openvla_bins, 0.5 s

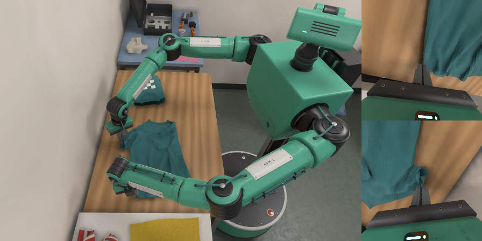R -289 82 1170, -12 65 75, -82 36 -45, 3. L -189 301 1005, 11 61 78, 97 -25 6, 2. Base. Camera 999, 5 -65 -76

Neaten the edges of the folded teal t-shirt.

129 131 126 128 128 128 1 129 131 125 128 128 128 0 128 128 128
